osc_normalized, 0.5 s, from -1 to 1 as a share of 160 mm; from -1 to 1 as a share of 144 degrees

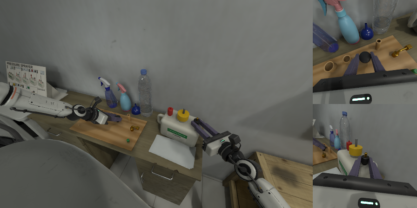R 571 108 147, 53 83 -17, 84 -54 0, 29. L 407 552 50, 68 2 -73, 2 -100 0, 44. Base. Head 36 40. Camera 139 50 594, 62 44 -64, 58 -81 0

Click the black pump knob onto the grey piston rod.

[0.000, 0.000, 0.000, 0.000, 0.000, 0.000, 0.99, 0.238, -0.404, 0.474, -0.009, -0.083, -0.009, 0.47, 0.000, 0.000, 0.000, 0.000, 0.000]
